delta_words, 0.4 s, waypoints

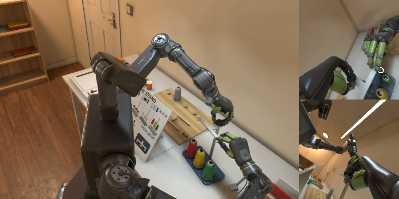R 312 751 706, -40 34 85, -14 -94 31, 3, tips 15 35 125, 25 53 126, 6 53 125, -10 43 56, -22 42 51. L 325 728 795, 0 100 0, -100 0 8, 23, tips 16 -25 124, 24 -62 126, 6 -63 125, -10 -42 56, -22 -42 51. Base. Camera 1008, 2 61 79, 100 -2 0

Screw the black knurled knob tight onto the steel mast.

R right 0 tipaway 0 close 3t500512496i497491497m500501500r500500500l500500500 L right 0 cw 42 close 14t500485496i498508497m500506498r499500501l501501500 B500500500
